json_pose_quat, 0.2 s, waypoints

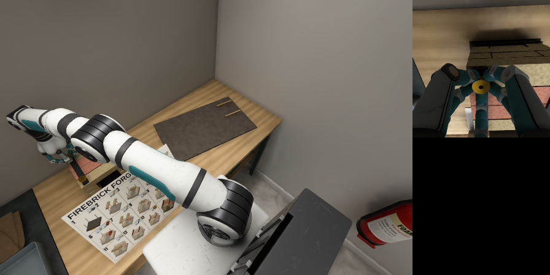R 749 267 178, 0 0 -100, -83 -55 0, 20, tips 0 -18 145, 18 -6 146, 10 15 146, -11 15 146, -18 -6 145. Base. Camera -2 136 899, 43 -43 -79, -70 -71 0
{"arm": {"position": [0.749, 0.267, 0.178], "rotation": [0.002, 0.881, -0.474, 0.000], "gripper": 0.020, "thumb": [0.000, -0.018, 0.145], "index": [0.018, -0.006, 0.146], "middle": [0.010, 0.015, 0.146], "ring": [-0.011, 0.015, 0.146], "little": [-0.018, -0.006, 0.145]}, "base": [0.000, 0.000, 0.000]}

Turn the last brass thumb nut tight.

{"arm": {"position": [0.749, 0.268, 0.181], "rotation": [0.002, 0.881, -0.473, 0.000], "gripper": 0.005, "thumb": [0.000, -0.011, 0.141], "index": [0.007, -0.003, 0.140], "middle": [0.004, 0.008, 0.141], "ring": [-0.005, 0.007, 0.141], "little": [-0.007, -0.005, 0.139]}}
